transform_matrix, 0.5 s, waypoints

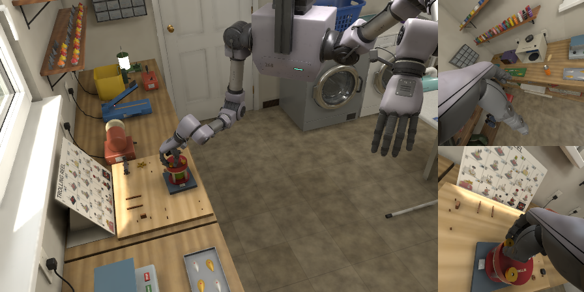R 419 -384 155, 0 1 -100, 34 -94 -1, 14, tips 15 31 124, 22 61 125, 5 59 125, -12 42 56, -28 39 51. L 592 425 635, 0 0 -100, -100 0 0, 96, tips 15 12 123, 26 -105 124, 5 -106 125, -16 -106 122, -40 -102 103. Base. Camera 1357 447 1127, -69 -42 -59, -48 88 -7
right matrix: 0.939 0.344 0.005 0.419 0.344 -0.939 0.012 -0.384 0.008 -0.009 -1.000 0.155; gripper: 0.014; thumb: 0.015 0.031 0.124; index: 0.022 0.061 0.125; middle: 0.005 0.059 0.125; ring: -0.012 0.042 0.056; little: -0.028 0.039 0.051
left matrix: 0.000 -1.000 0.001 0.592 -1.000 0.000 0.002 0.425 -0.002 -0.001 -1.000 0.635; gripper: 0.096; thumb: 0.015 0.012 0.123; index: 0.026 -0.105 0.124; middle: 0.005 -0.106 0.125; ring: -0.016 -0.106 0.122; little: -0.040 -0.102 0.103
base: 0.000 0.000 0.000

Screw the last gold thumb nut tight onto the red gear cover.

right matrix: 0.942 -0.334 -0.005 0.419 -0.334 -0.942 0.001 -0.386 -0.005 0.001 -1.000 0.156; gripper: 0.000; thumb: 0.017 0.051 0.117; index: 0.021 0.052 0.122; middle: 0.005 0.049 0.121; ring: -0.011 0.041 0.057; little: -0.027 0.039 0.051
left matrix: 0.000 -1.000 0.000 0.592 -1.000 0.000 0.000 0.425 0.000 0.000 -1.000 0.635
